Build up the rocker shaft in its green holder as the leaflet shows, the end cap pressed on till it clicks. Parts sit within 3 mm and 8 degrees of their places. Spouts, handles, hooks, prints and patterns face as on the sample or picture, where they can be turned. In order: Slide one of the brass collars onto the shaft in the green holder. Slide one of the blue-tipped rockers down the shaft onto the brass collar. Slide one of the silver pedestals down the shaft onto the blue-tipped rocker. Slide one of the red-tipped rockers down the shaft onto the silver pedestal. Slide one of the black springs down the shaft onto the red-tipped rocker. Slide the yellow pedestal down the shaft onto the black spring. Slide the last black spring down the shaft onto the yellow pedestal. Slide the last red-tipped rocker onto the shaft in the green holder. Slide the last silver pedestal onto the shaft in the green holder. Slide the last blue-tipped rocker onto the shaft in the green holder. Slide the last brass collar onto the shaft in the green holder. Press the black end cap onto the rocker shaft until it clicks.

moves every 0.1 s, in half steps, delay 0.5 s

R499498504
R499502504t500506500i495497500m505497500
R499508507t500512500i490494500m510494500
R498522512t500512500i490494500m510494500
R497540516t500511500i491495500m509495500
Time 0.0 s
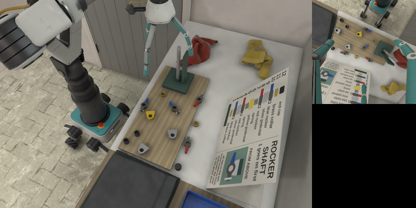C556 R499641396500600500553500585175t500404700i583548700m417548700e420583352

R498558522500498500500t500511500i490495500m510495500
R498576527500496500500t500511500i491495500m509495500e513526487
R497588531t500511500i491495500m509495500e516528490
R496596536500496500500t500511500i491494500m509494500e519532490
R498600537500494500500t500511500i491494500m509494500e522534492
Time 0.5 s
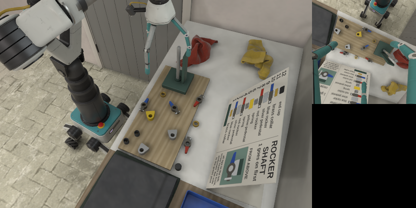C556 R499642397500600500553500585157t500415700i574542700m426542700e420584352

R498600537500494500500t500511500i490494500m510494500
R497600534500494500500t500511500i490495500m510495500
R496600536500494500500t500511500i490495500m510495500
R497600534t500512500i490494500m510494500
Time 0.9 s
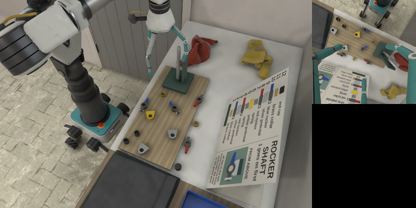C556 R499653400500600500552500585130t500429700i562536700m438536700e422587351

R496602536500494500500t500512500i490494500m510494500e527538499
R496602536t500512500i490494500m510494500
R496600536498494499500t500512500i490494500m510494500
R496602533498494499500t500512500i489494500m511494500
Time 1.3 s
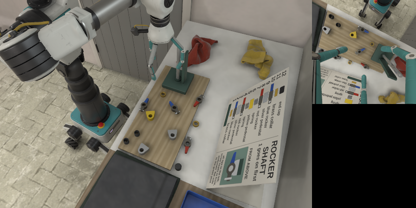C556 R498668405499600500550500587101t500444700i550529700m450529700e425592350

R496602530501494498500t500511500i489494500m511494500
R497602529501494498500t500506500i491495500m509495500e532550506
R498598524t500504500e529548506
R498590522500496500500t500505499i495497499m505497499e525544505
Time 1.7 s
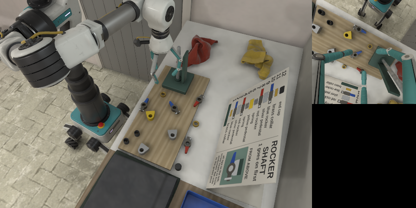C556 R498683410499600500547500588071t500460700i537522700m463522700e430598350

R497578516t500501500i499499500m501499500e522540505
R498560512
R498544506
R499526504
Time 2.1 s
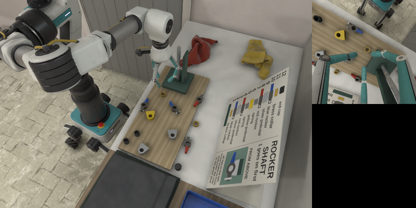C556 R498699414500600500545500589042t500474700i524514700m476514700e435605351

hold
hold
hold
hold
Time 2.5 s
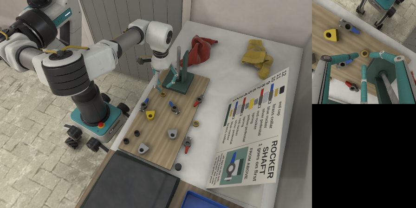C556 R497712417499600500543500590036t500476700i521512700m479512700e439611352

hold
hold
hold
R499496504
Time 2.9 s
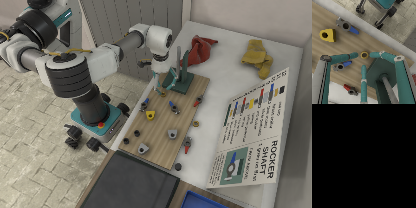C556 R497715417500600500543500590036t500475700i521512700m479512700e439612352

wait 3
R500500503
R500510503
R502522504
R502536504
R503544505
R502542504
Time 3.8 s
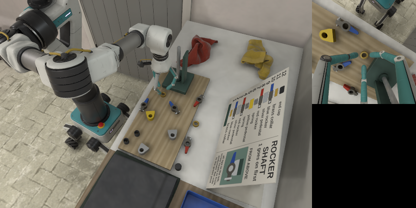C556 R497715417500600500543500590036t500475700i521512700m479512700e440612352

R500538503
R500528503
R500520503
hold
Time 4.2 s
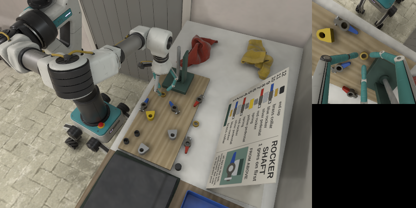C556 R497719417499600500543500590036t500475700i521512700m479512700e440614353

R499504502
hold
Rt500504500i497498500m503498500
Rt500506500i495497500m505497500
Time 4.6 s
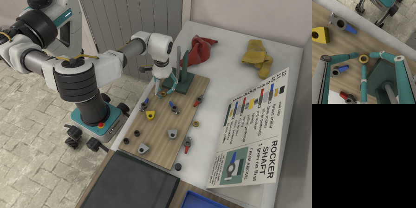C556 R498725417500600500543500590036t500475700i521512700m479512700e442618353

Rt500506500
Rt500506500i495497500m505497500
Rt500506500i495497500m505497500
Rt500502499i498499499m502499499
Rt500505498i493496497m508496497
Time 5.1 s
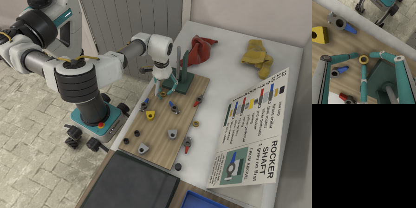C556 R498726417500600500543500590035t500476700i521512700m479512700e442619353

Rt500510496i488493495m513492495
Rt500512496i485492494m515491494
hold
Rm515491494
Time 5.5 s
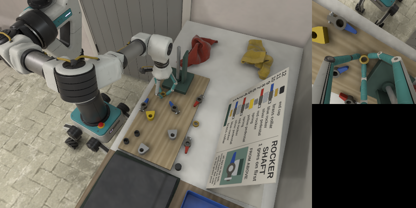C556 R498726417500600500543500590024t500483701i516509700m483510701e442619353

hold
hold
R500484503
R500464503e491476498
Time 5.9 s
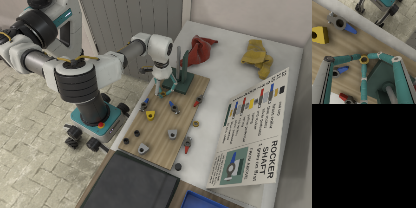C556 R498726417500600500543500590022t500484699i515509699m484510700e442619353

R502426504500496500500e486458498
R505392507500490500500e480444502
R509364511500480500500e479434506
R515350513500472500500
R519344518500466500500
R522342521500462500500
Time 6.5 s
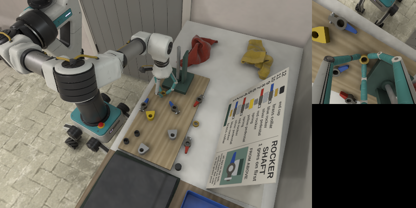C556 R498723417500600500543500590022t500484699i515509699m484509699e442618353

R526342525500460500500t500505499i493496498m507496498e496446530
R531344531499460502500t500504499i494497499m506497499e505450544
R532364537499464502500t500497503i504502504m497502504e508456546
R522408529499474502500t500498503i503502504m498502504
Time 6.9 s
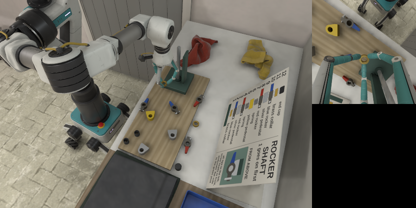C556 R500704418500600500534500594019t500485699i514508699m485508699e439609353

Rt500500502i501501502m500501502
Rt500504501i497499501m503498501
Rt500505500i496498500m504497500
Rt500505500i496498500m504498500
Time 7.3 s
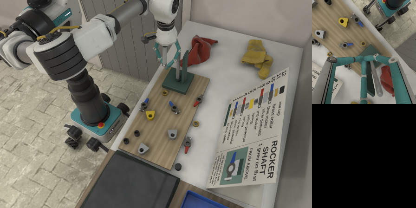C556 R504680421500600500514500599000t500493697i505503696m495502696e438600357

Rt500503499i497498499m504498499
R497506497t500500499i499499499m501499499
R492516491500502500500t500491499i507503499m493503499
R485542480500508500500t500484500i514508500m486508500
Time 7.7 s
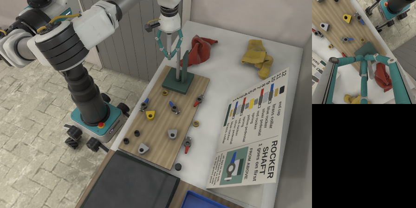C556 R506672424499600500506500600001t500493700i506504700m494503700e439597362

R479572469500518500500t500483500i515509500m485509500
R474602468500528500500e489534460
R474626475500536500500
R476640485500540500500
R481648497498540499500e517558486
